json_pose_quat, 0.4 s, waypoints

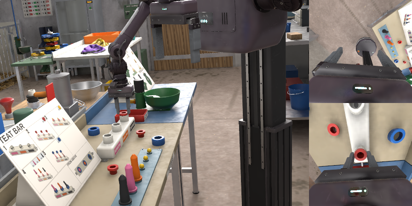R 101 -625 98, 0 0 -100, 64 -77 0, 39. L 467 181 482, 0 0 -100, 0 -100 0, 110. Base. Camera 1075 863 639, -59 -76 -28, -77 63 -9
{"right": {"position": [0.101, -0.625, 0.098], "rotation": [0.000, 0.940, 0.341, 0.002], "gripper": 0.039}, "left": {"position": [0.467, 0.181, 0.482], "rotation": [0.001, -1.000, 0.000, 0.001], "gripper": 0.110}, "base": [0.000, 0.000, 0.000]}

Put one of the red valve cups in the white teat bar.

{"right": {"position": [0.101, -0.625, 0.094], "gripper": 0.058}, "left": {"rotation": [0.000, -1.000, 0.000, 0.002]}}
